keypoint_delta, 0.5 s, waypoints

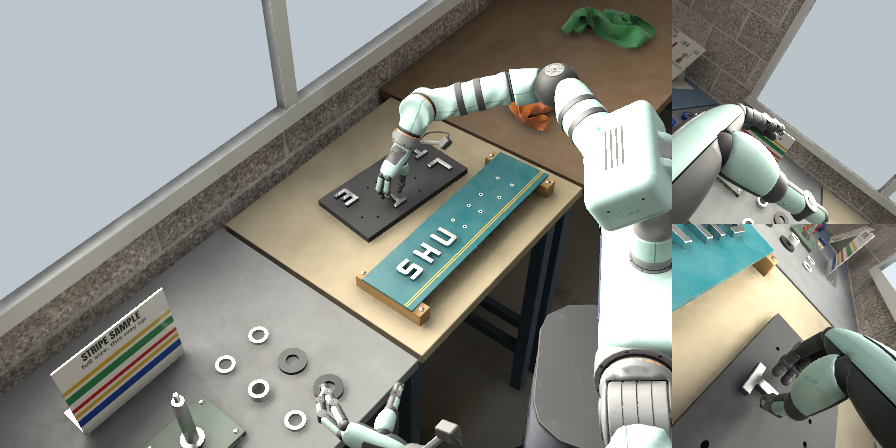R 47 1250 1303, 0 100 0, -75 0 -66, 20, tips 12 23 105, 18 56 105, 4 56 105. L -28 921 580, -4 16 99, 100 3 4, 81, tips 13 10 103, 18 -89 104, 3 -89 105. Base. Camera 1292, -5 72 70, 100 7 0

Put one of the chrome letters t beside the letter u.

R500512500492500493509500508t500507499i500495500m500497500 L500500500 B500500500
